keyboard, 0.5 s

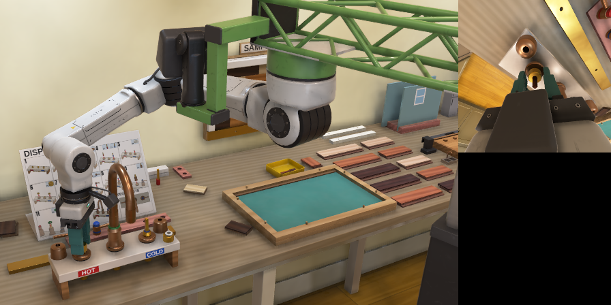R -324 769 1153, 0 100 0, 10 0 99, 36. Base. Camera 1670, 1 41 91, 100 -3 0

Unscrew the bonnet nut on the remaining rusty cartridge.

> e58
